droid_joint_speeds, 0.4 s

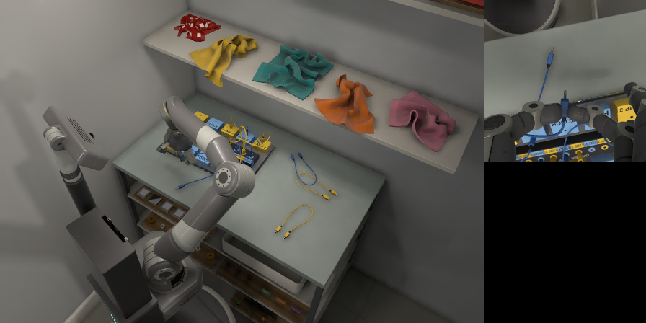R joints 29 44 103 110 -76 98 -34, 391 310 117, 7 4 -100, 1 100 4, 5, tips 0 -16 156, 30 94 177, 0 12 159, -30 106 172. Torso joints 532. Base. Camera -233 -691 1381, 46 48 -74, 73 -69 0

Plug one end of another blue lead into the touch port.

[-0.84, 0.06, -0.58, -0.36, -0.21, -0.12, -0.13, 1.00, 0.000, 0.000, 0.000, 0.000, 0.000, 0.000, 0.000, 0.000, 0.000, 0.000, 0.000, 0.000, 0.002, 0.000, 0.000, 0.000]
